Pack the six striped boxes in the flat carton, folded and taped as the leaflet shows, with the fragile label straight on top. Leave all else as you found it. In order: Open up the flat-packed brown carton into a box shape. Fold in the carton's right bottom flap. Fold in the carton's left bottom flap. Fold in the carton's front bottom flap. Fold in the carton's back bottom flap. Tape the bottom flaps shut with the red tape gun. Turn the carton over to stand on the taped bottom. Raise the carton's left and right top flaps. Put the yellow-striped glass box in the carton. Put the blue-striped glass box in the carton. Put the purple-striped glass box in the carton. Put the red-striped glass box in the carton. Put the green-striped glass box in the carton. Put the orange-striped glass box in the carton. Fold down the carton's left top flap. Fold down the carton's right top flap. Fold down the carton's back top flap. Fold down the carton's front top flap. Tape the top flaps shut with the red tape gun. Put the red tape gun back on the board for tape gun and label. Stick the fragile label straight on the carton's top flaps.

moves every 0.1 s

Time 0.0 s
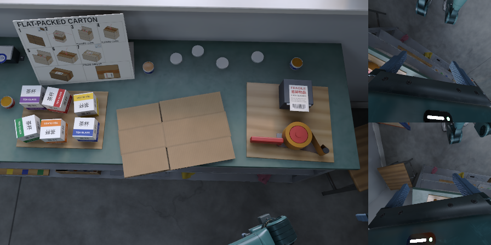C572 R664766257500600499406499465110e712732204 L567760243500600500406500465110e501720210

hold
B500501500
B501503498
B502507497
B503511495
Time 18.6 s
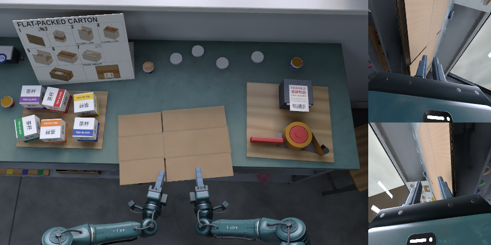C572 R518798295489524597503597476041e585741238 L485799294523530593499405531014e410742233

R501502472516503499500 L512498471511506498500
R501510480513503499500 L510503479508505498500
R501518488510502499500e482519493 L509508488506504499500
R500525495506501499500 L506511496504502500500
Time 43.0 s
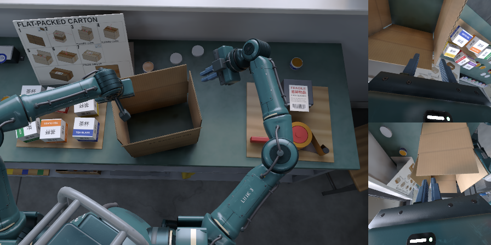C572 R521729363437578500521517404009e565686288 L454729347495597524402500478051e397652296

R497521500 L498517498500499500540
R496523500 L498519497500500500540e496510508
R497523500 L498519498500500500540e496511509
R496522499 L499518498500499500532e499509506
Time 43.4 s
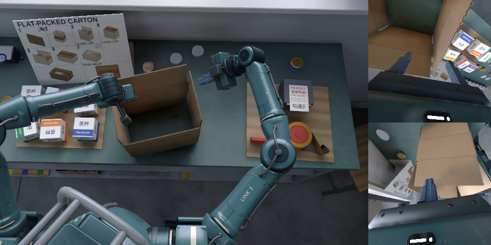C572 R519740363437578499522517404000e565690289 L453738346495597523403500477092e396656298

R495518499500499500500 L503513499e504506504
R494513498 L507509500
R491506498 L511504502
R490502498 L514501503
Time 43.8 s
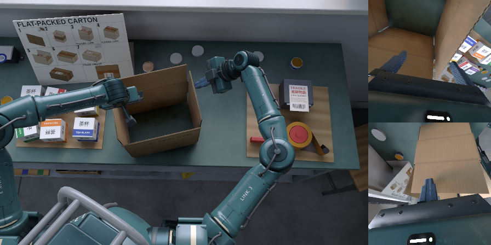C572 R517745362437578499523517404000e565692289 L456741347494597524403500476110e399658300

R489500498 L516499504
R488501497 L517500504
R487503497 L516503504
R486505497 L516506504
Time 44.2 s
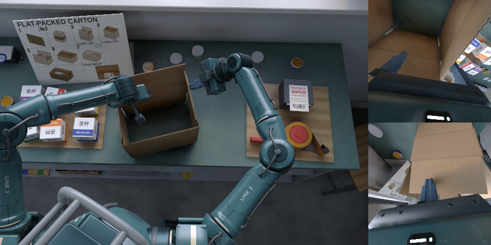C572 R511745361437578499523517404000e565692289 L463741348494597523403499476110e405661302

R485508497 L516509504
R485510497 L515510504e516507502
R485511497 L515511504
R485512496 L515512504
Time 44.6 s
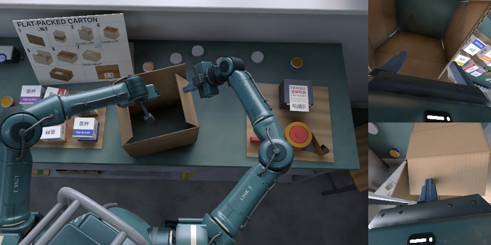C572 R506749360437578499523518404000e565693290 L469745350493597523403499476110e411664303

R484517495 L514513504e509515505
R484522495 L513513504e506518507
R487526495 L513514504e506517506
R491527496 L513516504e507518506
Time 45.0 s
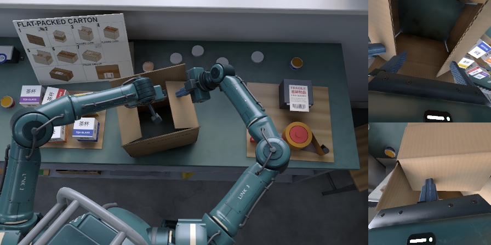C572 R499756358437577499523518404000e564696291 L474750351493597523403499476110e415671305

R495524497 L513520504e507522507
R498517498 L513522504e507523506
R499510499 L510522502e506521505
L507521501e503520505
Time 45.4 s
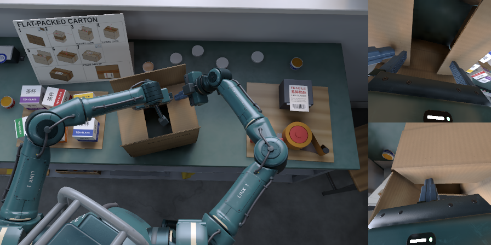C572 R499761358437577499523518404000e563699292 L479758352493597523403499476110e419680307

L505516501e500516504
L503511501e501509502
L502506501
hold
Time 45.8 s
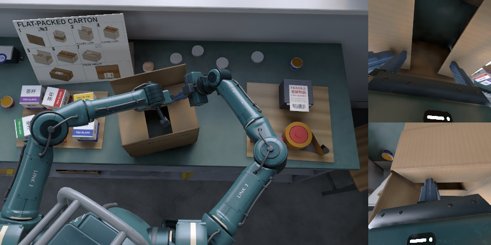C572 R498762358437578499523518404000e563699292 L479762352494597523403499476110e419684308

hold
R503495496498500500500
R507488490496500500500
R513476482494500500500e512484488
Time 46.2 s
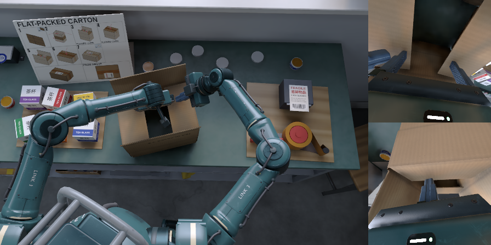C572 R500758354437578496523514404000e564698291 L480762352494597523403500476110e419684308

R517467475492499500500e515480484
R517461471491499500500e517481480
R514460469491499501500e517484478
R508459467494500502500e517485477
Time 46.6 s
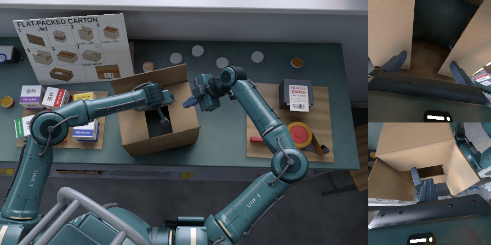C572 R507742342437576486524502403000e571690283 L480762353494597523403500476110e419684308

R501461465496500502500
R495471461
R491485458499499501500
R489502456e516503473
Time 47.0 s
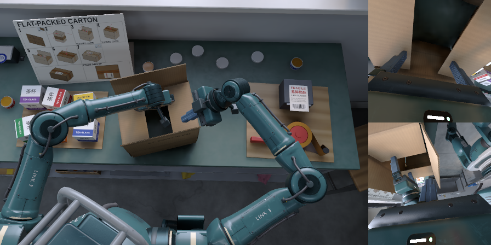C572 R504732325436575485524501403000e579687271 L480762353494597523403500476110e419684308

R489513458e514505475
R491521470499500501500
R492523486
R492519506
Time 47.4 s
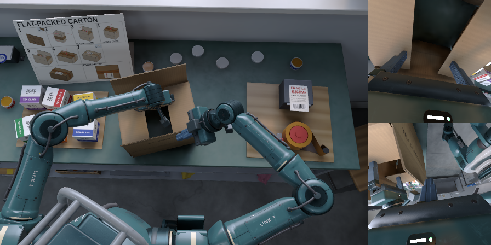C572 R500740314435574484524500403000e583690264 L480762353494597523403500476110e419684308

R492511521
R493506530
R493508531e485497525
R493515531e483501527
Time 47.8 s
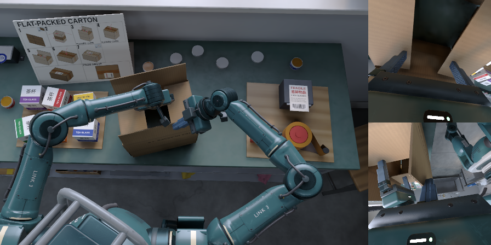C572 R497741325435574483525500403000e578689273 L479761353495597524403501475110e419684308

R493524531e484504524
R495532525
R496533520
R498532513
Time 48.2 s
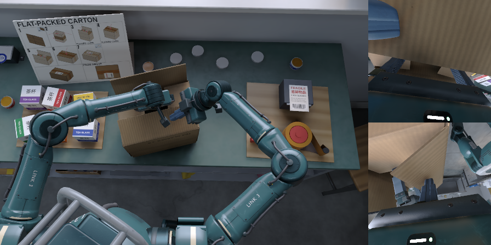C572 R495751335435574484524501403000e572692282 L480762352494597523403500476110e419684308

R499531507
R500524502
R501517500
hold
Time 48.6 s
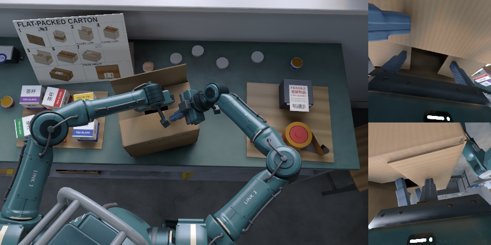C572 R494759337434574484524501403000e570696285 L480762352494597523403500476110e419684308

hold
hold
L500494501501501500460
L500485501501501500460
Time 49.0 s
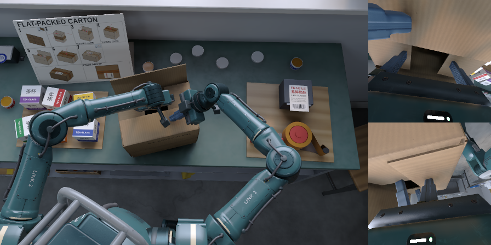C572 R494759337434574484524501403000e570697285 L480760352495597524403500476105e419683308

L499472502500502500460
L498464502501504500460
L496465503502508499500
L494471504503512498500e481481498
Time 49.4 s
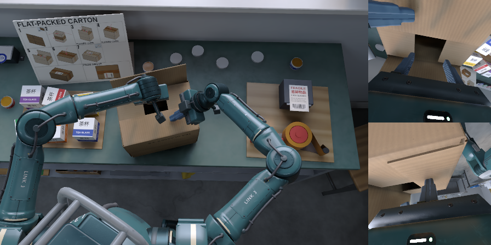C572 R494759337434574484524501403000e570697285 L479746353498596526401502485069e415676307

R501505499 L492477507504515497500e477483498
L492480507504518497500
L492482506504518497500
L492482506505518497500
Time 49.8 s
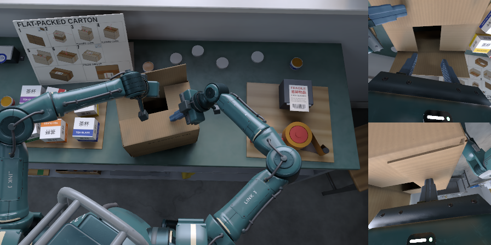C572 R494759337434574484524501403000e570697285 L475737356510594532401507511060e405671306

L492482506505518497500
L493482506505518497500
L492484506504518497500
L493486505504518497500e476499498
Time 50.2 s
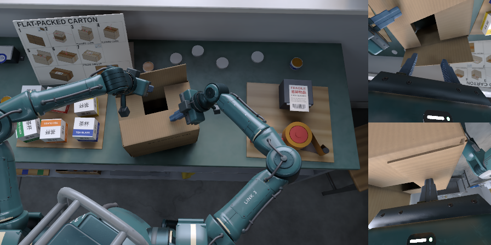C572 R494759337434574484524501403000e570697285 L471729358523591535408509538060e393670306

L492491505504518497500
L492496505505518497500
L492502506505519497500
L493504506504519497500
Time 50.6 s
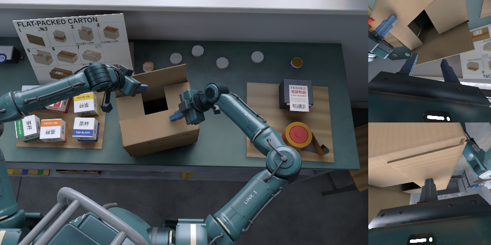C572 R494759337434574484524501403000e570697285 L468727360537587534422509562060e383673306

L492505505504518497500
L492505505505518497500
L492506504505518497500
L492505504505518497500
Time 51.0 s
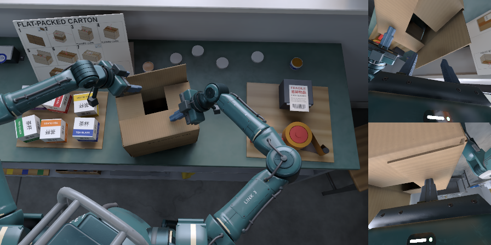C572 R494759337434574484524501403000e570697285 L464729362549582529441507581060e375680306

L492505504504519497500e486517499
L492505505504519497500e490516500
L492506505505518497500
L493509503505516497500
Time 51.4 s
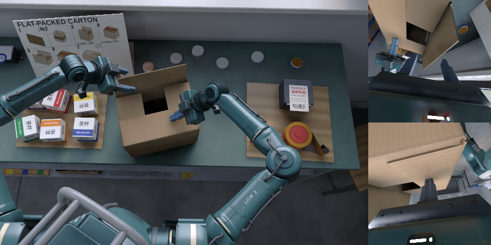C572 R494759337434574484524501403000e570696285 L461732364559578520465502594060e370688306

L494517502503513498500
L497525501502509499500
L499526500501505499500
L500520499
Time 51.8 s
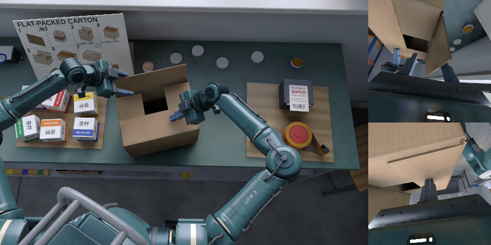C572 R494759337434574484524501403000e570696285 L459740364562577515476500597060e368696306

L500511500
L500505500
hold
hold
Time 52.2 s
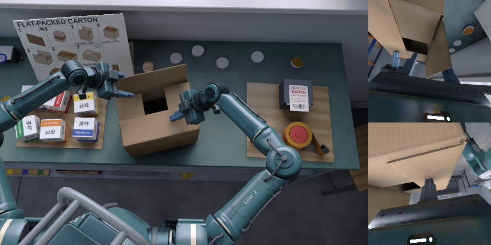C572 R494759337434574484524501403000e570696285 L459743364562577515476500597060e368698306

L501499497
L502499491
L504498484e494492497
L506499477
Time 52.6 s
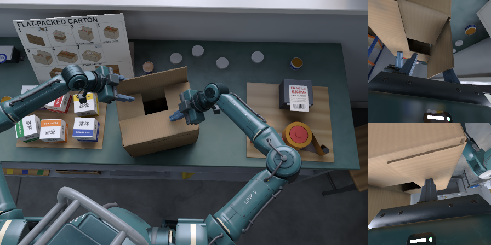C572 R494759337434574484524501403000e570697285 L460742359562577516476500597060e366696306

L507502473
L508506472
L509512471
L508518473
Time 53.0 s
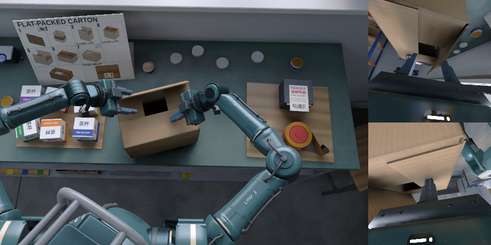C572 R495759336435574483524500403000e570697285 L463745348562576517475499597061e363695304

L508525477e499504500
L507529481e501505501
L505529486
L503527490
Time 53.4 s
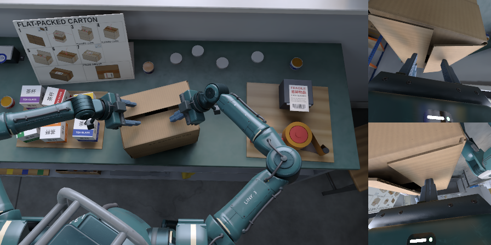C572 R495759336435574484524500403000e570696285 L465754341563576517476499597061e363696304

L502520495
L502515496
L501509498
hold
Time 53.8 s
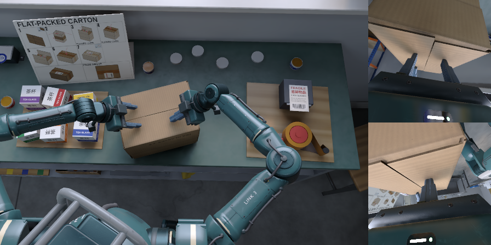C572 R495759336435574484524500403000e570696285 L465757341563576517476499597060e363698304

hold
R501497501500500499540
R503490501500501499540 L501507498
R510483500501501498540e505487493 L501506499
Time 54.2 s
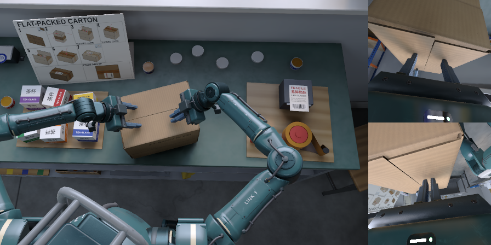C572 R495757336435575484524500403012e570696284 L465757340563576516476500597060e363698304

R521482499501501496540
R534491497500503493540 L501505499
R545502496500504491540
R552510496501504490536e514496480
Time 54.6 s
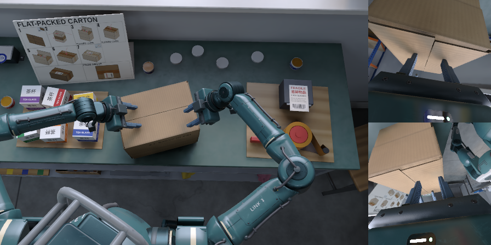C572 R511754335443581488519499402048e575692278 L465757340563576516476500597060e363698304

R554512496501504489500e513497480
R555512495501505489500e513499479
R555513495500505489500e512502479
R555514495500504489500e510502481
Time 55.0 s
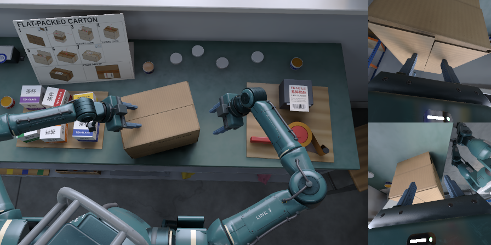C572 R535759333456590492512497401071e581691269 L465757340563576516476500597060e363698304

R554515496501504489500e508501484
R553518496501504489500
R551522496500504489500
R550526496500504490500
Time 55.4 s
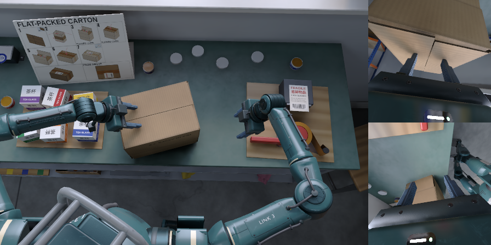C572 R554766331469595495507497400071e584693263 L465757340563576516476500597060e363698304

R549528496501505490500
R549528496501504490500
R549528495501504490500
R549528496501504490500
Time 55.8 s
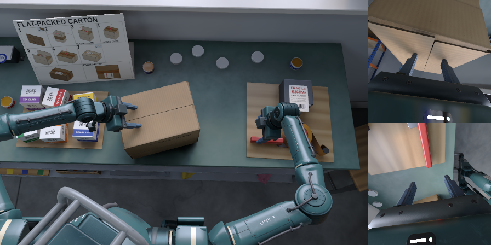C572 R578779329484599498500498400071e586697260 L465757340563576516476500597060e363698304

R548527496501504490500e501513499 Le502502502
R546526496501504490500
R543524495501504491500
R532518497500503493500
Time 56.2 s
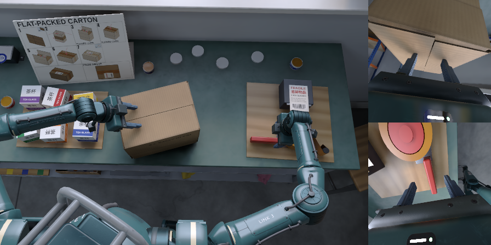C572 R595789327496600500494500400071e585701260 L465757340563576516476500597060e363698304

R521511499500502495500
R510506500
hold
hold
hold
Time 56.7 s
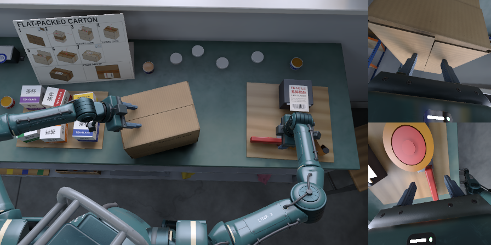C572 R601792327500600500493500400071e585703261 L465757340563576516476500597060e363698304

R500508501500500500475
R499516501
R499525501500499500500
R499530500
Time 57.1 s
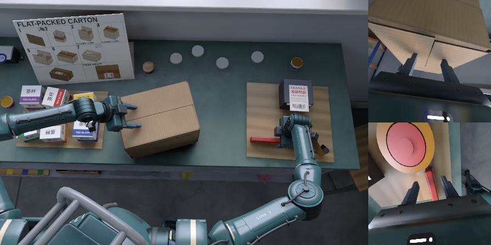C572 R600798327500600500493500400051e584705264 L465757340563576516476500597060e363698304

R500529500
R500524501e493508511
R500516501e495505508
R500510501
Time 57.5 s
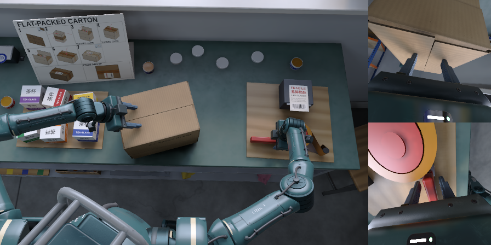C572 R600808327500600500494500400046e581710268 L465757340563576516476500597060e363698304

R501505500
R500502500
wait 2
R500500500500500500460
R500500500500500500460
R501501501500500500460
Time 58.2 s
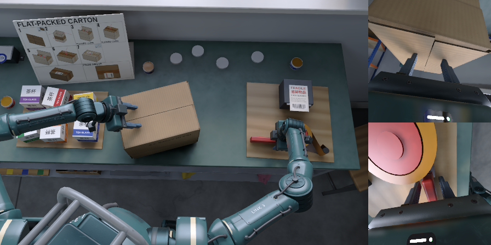C572 R600809327500600500494500400046e581710268 L465757340563576516476500597060e363698304

hold
hold
R500500500
R500500500500500500460
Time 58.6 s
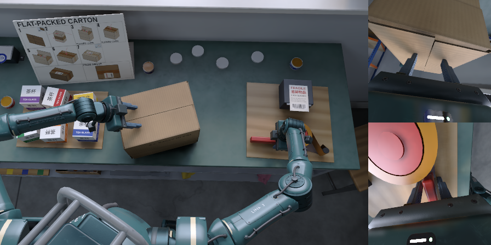C572 R600809327500600500494500400037e581710269 L465757340563576516476500597060e363698304

hold
hold
hold
R500499501
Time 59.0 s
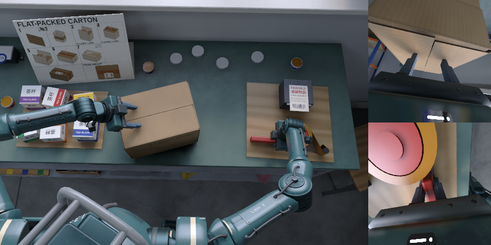C572 R600809327500600500494500400022e581710269 L465757340563576516476500597060e363698304

R500492501
R500483501
R499472502501502500500
R496465503503505502500
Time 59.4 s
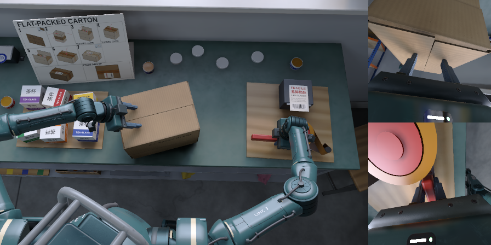C572 R599801327498600501492501400022e583707266 L465757340563576516476500597060e363698304

R492467506505508504500
R490474509507511506500
R488479511508513507500
R487481512509514508500
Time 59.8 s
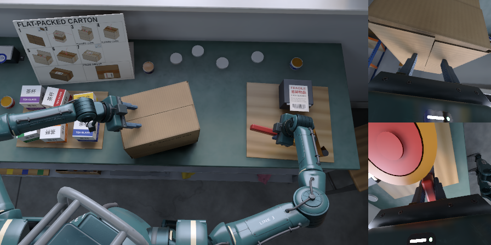C572 R595790331490599512474509404022e586703258 L465757340563576516476500597060e363698304

R487482511509514508500
R487482511509514508500
R487482511509515507500
R487483511509515506500
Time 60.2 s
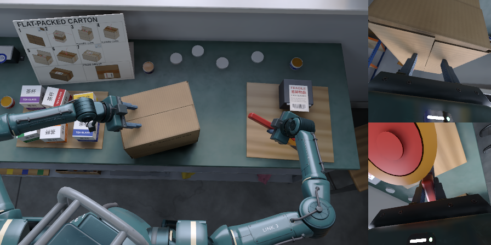C572 R589783336482594529452517414022e588702252 L465757340563576516476500597060e363698304

R488484510509515505500
R489484510509515505500
R489484510509516505500
R489484509509516505500
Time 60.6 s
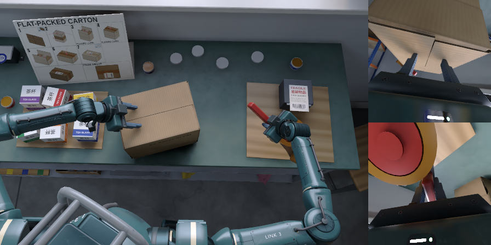C572 R583777340483588545432523431022e590702245 L465757340563576516476500597060e363698304

R489484509509516504500
R489484509509515504500
R489483509509515504500
R488483509509515504500
